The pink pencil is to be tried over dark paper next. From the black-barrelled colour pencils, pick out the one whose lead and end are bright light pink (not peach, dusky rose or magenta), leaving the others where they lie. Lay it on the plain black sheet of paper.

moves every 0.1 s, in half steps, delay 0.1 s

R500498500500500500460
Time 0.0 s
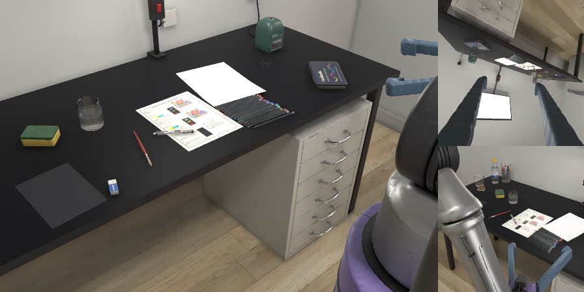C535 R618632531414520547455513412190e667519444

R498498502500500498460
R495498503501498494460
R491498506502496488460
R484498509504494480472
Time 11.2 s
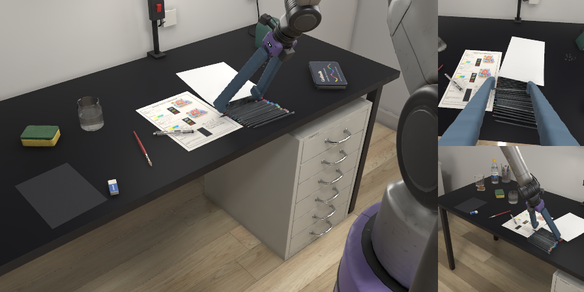C535 R516685578465585540580505560129e558504478

R491488492500498502500
R495474495502494500500
R487474493505486493500
R476484489510480488500
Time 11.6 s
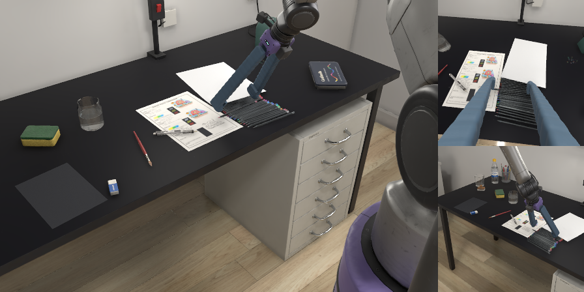C535 R514682576464585540578504563128e557502477

R473492491510482488500
R483494493508488491500
R495496495
hold
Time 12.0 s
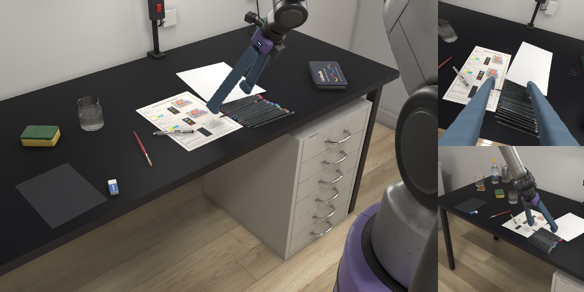C535 R509681575467585541570493571128e552499475

R500498498500500500500
hold
hold
R502498502500498500500
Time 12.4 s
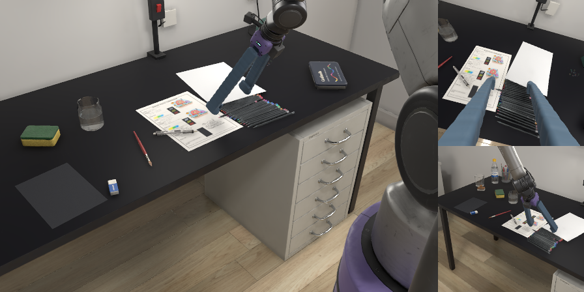C535 R509681575467585541570493571128e552499475

R503502505
R508506510500498500500
R512508512500496500500
R508508510
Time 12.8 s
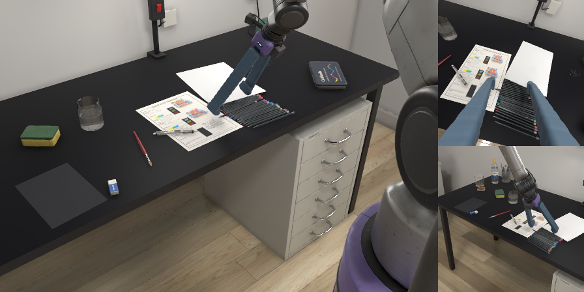C535 R510683576466585541569493572128e553501476

R506508503
R502506500502500500500
R502506500
R502506498
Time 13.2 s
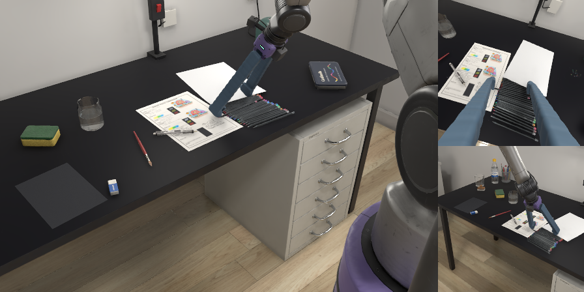C535 R511685577466585540568493573128e554503477

R500504498
R502502500
R502502500
hold
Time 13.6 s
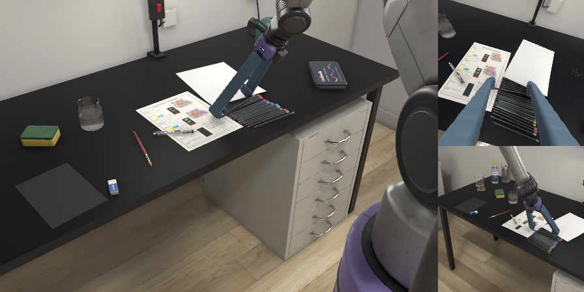C535 R511686577465585540568493573128e554505478

hold
R502500498502502498500
R503500496502504498500
R505500495502510498500
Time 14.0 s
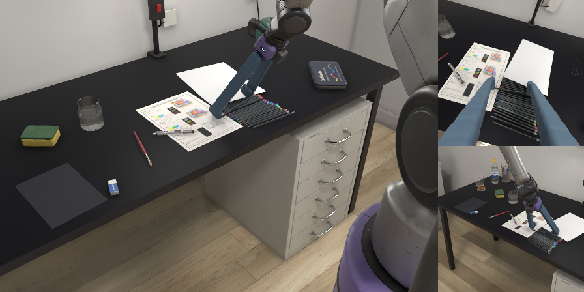C535 R511686577465584541569494572128e554504478

R510500492500516498500
R512500490500520498500
R510498490500520498500
R510498490501520496500
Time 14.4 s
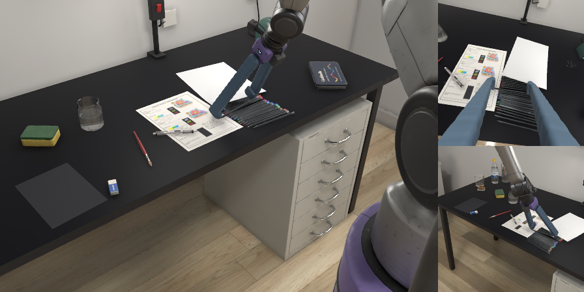C535 R512686575470584544577494564128e552502476

R510498490501522496500
R510500490500522498500
R510500488500520498500
R508500487500520498500
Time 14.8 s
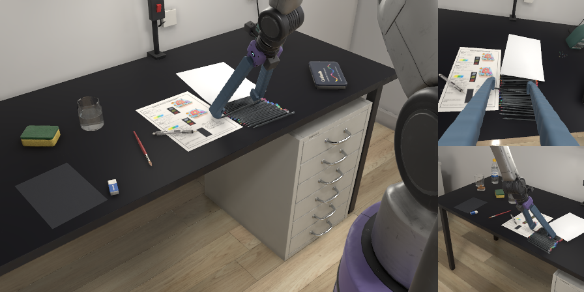C535 R515686573478585549587494549128e547500474

R508500487500522498500
R508498487500522498500
R509498485500524498500
R509498485500526498500
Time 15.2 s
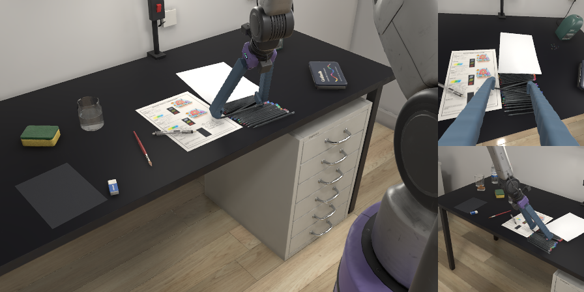C535 R516686570487585552594494534128e542498472

R507498483501526496500
R507498483501526496500
R505498483500528498500
R508500481500530498500
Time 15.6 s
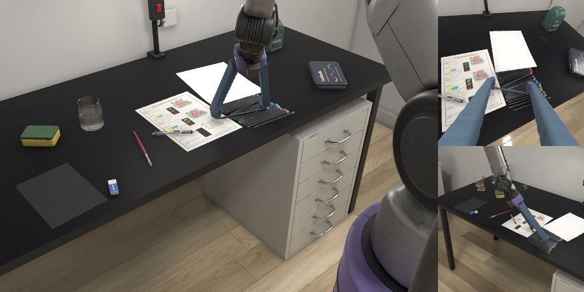C535 R518686567496585553598493518128e534497469

R506500481500530498500
R504500478500528498500
R504498480500528498500
R502498480500528498500
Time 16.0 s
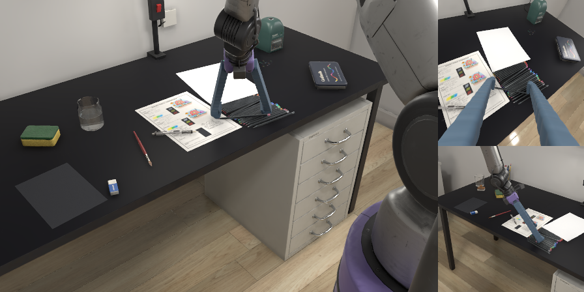C535 R519686563509585552600494494128e526498467

R502498480500530498500
R502498480500530498500
R500498480500530498500
R497498481500528498500
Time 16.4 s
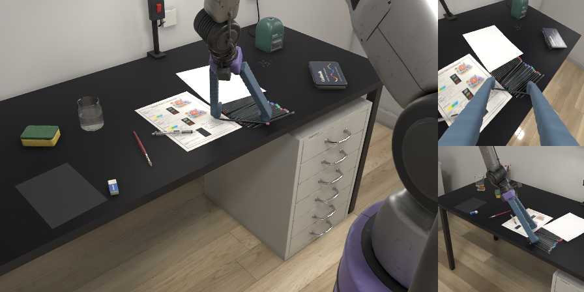C535 R519686558520585549596493472128e518499464

R497500481500528498500
R497498483500524500500
R500496488500516502500
R503492496501508504500
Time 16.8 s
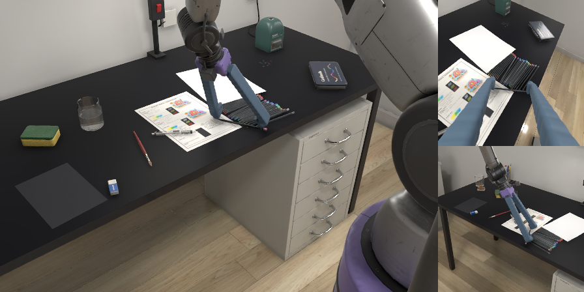C535 R518686555529585545589494454128e512501462

R504486503505502507500
R507484503504504509490
R516488501505512507479
R520492500503514505500
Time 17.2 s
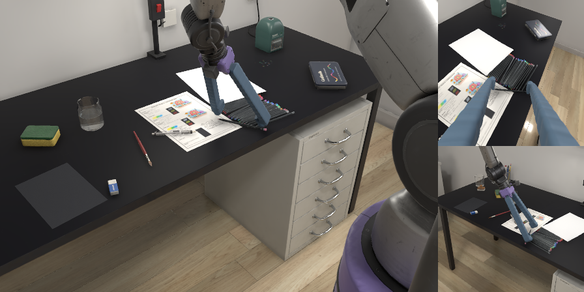C535 R519684555527585546587500450119e513499462

R514494499502512502500
R508494500
R502496500500502500500
hold
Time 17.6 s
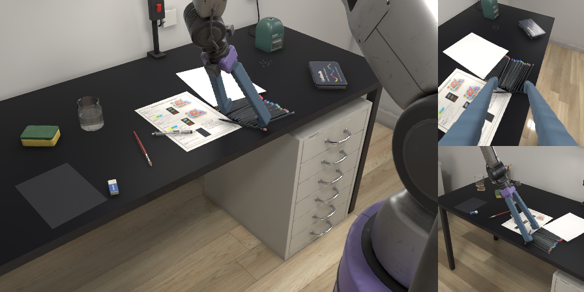C535 R521683555528585545583502444107e514498462

hold
hold
hold
R502498498500498500500
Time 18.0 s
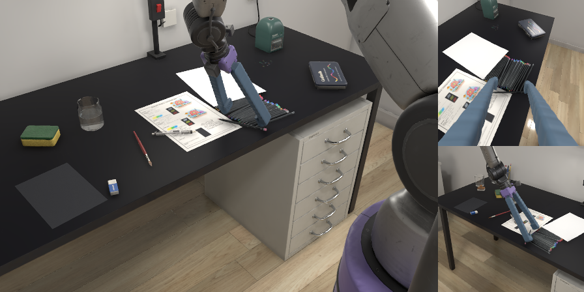C535 R522683555529585545583502444107e514499462

R506498499500494500500
R510500502500488500500
R511502504500486500500
R508508501500488500500
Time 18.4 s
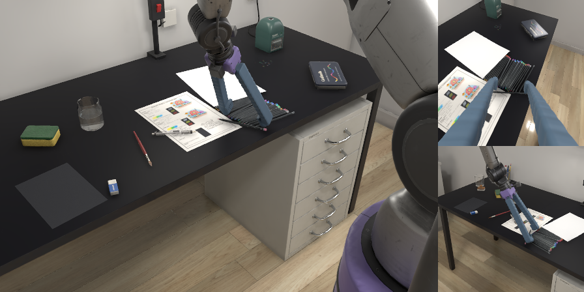C535 R523684556526585546586501449107e516498462

R502514498
R501510496
R499504494
R496500487500498500500
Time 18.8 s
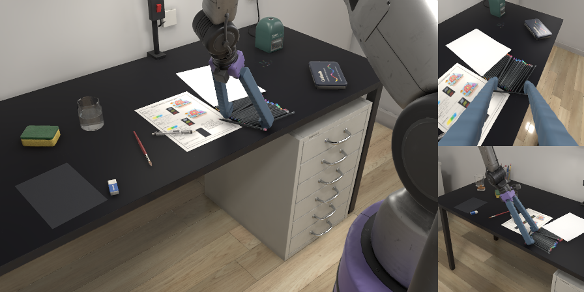C535 R523687555524585547588501453107e517499464

R492500478500496502500
R487500471500498502500
R488500469
R487500471
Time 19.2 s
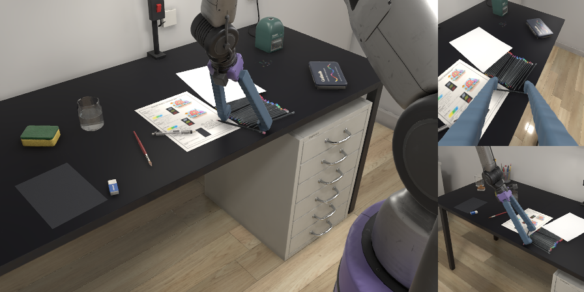C535 R521687551523585548589501455107e516498462

R488500475
R493500482
R496500489
hold
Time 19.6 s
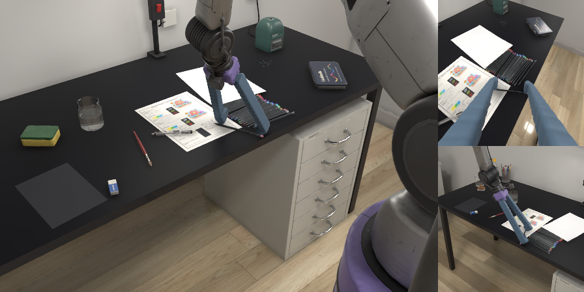C535 R519687547523585548589501455107e513497460

hold
hold
hold
hold
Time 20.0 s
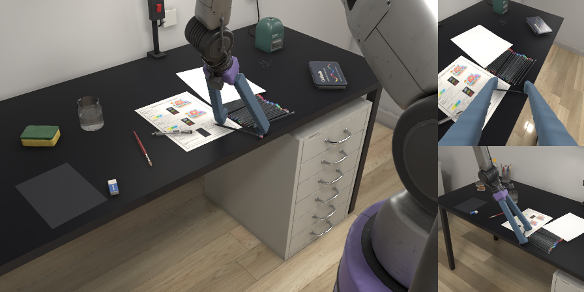C535 R519687547523585548589501455107e513497460

R500498500
R502498502502502502460
R503498507502502502460
R502498513500500502460
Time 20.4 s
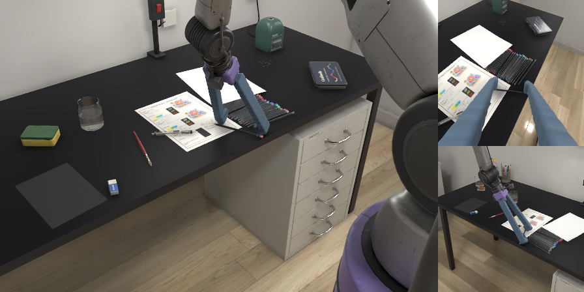C535 R519687547524585548589501454103e513497460

R488498518500500500465
R481500517
R477498514502502500500
R478496510
